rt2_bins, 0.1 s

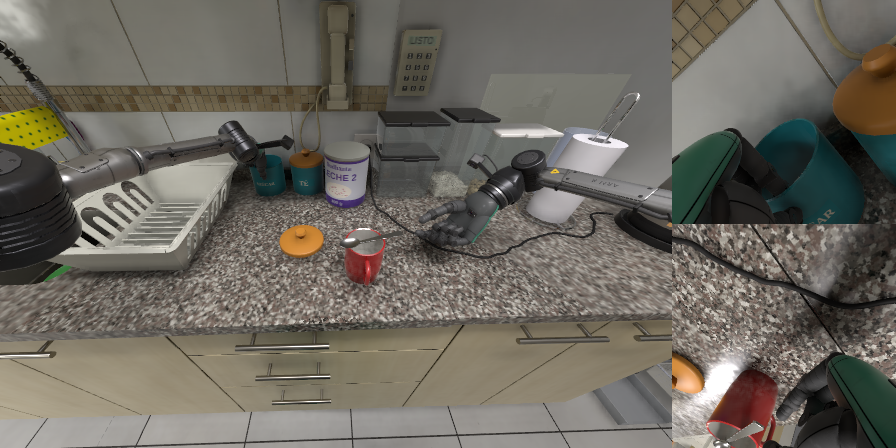R 498 -193 1006, -26 97 0, 1 0 -100, 10, tips 15 29 124, 15 64 125, 6 43 74, -10 40 66, -21 39 60. L 788 205 982, 30 5 -95, -94 -18 -30, 0, tips 16 -38 124, 17 -51 126, 6 -45 63, -10 -43 56, -22 -42 51. Camera 146 -2 1304, 77 -2 -63, -3 -100 0

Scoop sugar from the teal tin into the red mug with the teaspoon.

0 128 128 128 128 128 128 228 128 128 128 128 128 128 128 128 128 128 128 128 128 128 128 127 128 132 128 128 128 255 128 128 128 128 128 128 128 128 128 128 128 128 128 128 128
